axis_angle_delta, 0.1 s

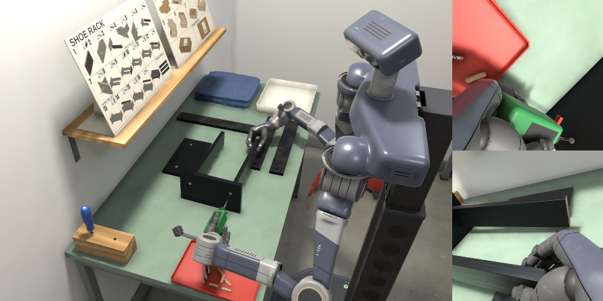R 429 -306 56, -4 83 -55, 100 3 -2, 9, tips 18 32 124, 22 56 124, 2 57 124, -13 57 122, -27 57 108. L 428 165 95, -3 -100 -4, -22 -4 98, 32, tips 29 -24 123, 19 -74 125, 4 -68 124, -12 -67 122, -28 -68 109. Base. Camera 138 1000 1093, 24 -75 -62, -95 -31 0

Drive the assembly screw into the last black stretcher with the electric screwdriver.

right position: -0.1 0.7 -1.0; rotation: 0.22 0.97 -0.05 1.4; gripper: 0.0; thumb: 0.5 5.0 -3.2; index: -0.3 -2.5 -1.3; middle: 0.2 -1.4 -0.7; ring: 0.1 -0.9 -0.3; little: 0.0 -0.1 0.0
left position: 0.0 -0.9 0.0; rotation: 0.13 -0.94 -0.32 3.0; gripper: 1.7; thumb: -1.3 -4.8 -2.4; index: 0.1 3.0 -1.0; middle: 0.1 1.1 -0.5; little: 0.0 0.0 0.0
base: 0.0 0.0 0.0
